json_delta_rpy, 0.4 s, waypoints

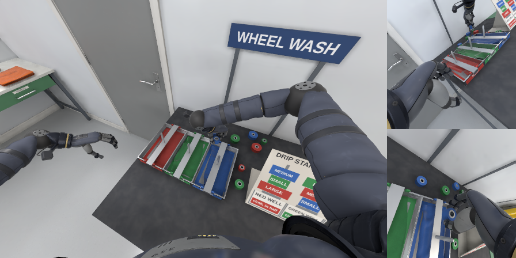R 501 -179 164, -17 -12 -98, 57 -82 0, 27, tips 15 25 124, 24 67 126, 6 66 125, -10 43 56, -22 42 51. L 504 343 166, -10 -34 -93, -50 83 -25, 60, tips 15 -9 124, 21 -84 125, 4 -84 125, -13 -84 122, -27 -86 109. Base. Head -8 50. Camera 127 -10 714, 64 -9 -77, -14 -99 0

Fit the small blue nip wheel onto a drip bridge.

{"right": {"position": {"x": 13.1, "y": 140.8, "z": -0.2}, "rotation": {"roll": 0.0, "pitch": -0.4, "yaw": 17.2}, "grip": 0.12, "thumb": {"thumb_x": -1.0, "thumb_y": 13.0, "thumb_z": -3.0}, "index": {"index_x": -1.3, "index_y": -7.0, "index_z": -1.5}, "middle": {"middle_x": 1.0, "middle_y": -5.0, "middle_z": -2.0}, "ring": {"ring_x": -0.5, "ring_y": 0.4, "ring_z": -0.4}, "little": {"little_x": 0.7, "little_y": -0.9, "little_z": 0.6}}, "left": {"position": {"x": 0.0, "y": 0.0, "z": 0.1}, "grip": 0.62, "thumb": {"thumb_x": 0.0, "thumb_y": -0.1, "thumb_z": 0.0}, "index": {"index_x": 0.0, "index_y": -0.1, "index_z": -0.1}, "middle": {"middle_x": 0.0, "middle_y": -0.2, "middle_z": 0.0}, "ring": {"ring_x": 0.0, "ring_y": 0.6, "ring_z": -0.1}, "little": {"little_x": 0.0, "little_y": 0.8, "little_z": 0.5}}, "base": {"forward": 0.2, "left": 0.0, "turn_left": 0.0}}
